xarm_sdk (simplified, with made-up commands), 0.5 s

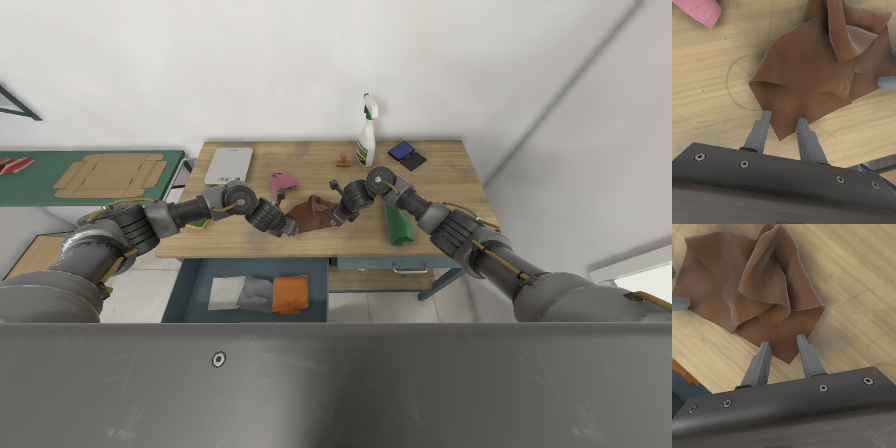R 565 -4 871, 22 30 -93, 80 -60 0, 36. L 524 163 871, 34 -16 -93, -42 -91 0, 36. Base. Head 0 59. Camera 118 0 1573, 52 0 -86, 0 -100 0
right.set_servo_cartesian([564.9, -4.4, 870.7, 180.0, -21.7, 53.4])
right.set_gripper_position(282)
left.set_servo_cartesian([524.3, 163.5, 871.5, 179.9, -21.8, -24.8])
left.set_gripper_position(281)
base.move(0.0, 0.0, 0.0)
head.move(-0.1, 58.9)

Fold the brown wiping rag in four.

right.set_servo_cartesian([565.3, -4.3, 868.1, 179.9, -21.7, 53.1])
left.set_servo_cartesian([524.5, 163.4, 867.8, 179.9, -21.8, -23.8])
